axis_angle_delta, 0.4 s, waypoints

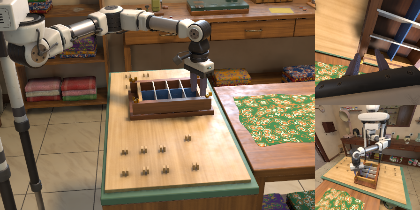R 811 35 103, 1 0 -100, -50 86 -1, 40. Base. Camera 572 -1278 743, 6 88 -46, 100 -8 -2

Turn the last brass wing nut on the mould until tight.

position: 1.1 2.4 0.0; rotation: 0.00 0.01 1.00 14.8; gripper: 3.9
base: 0.0 0.0 0.0
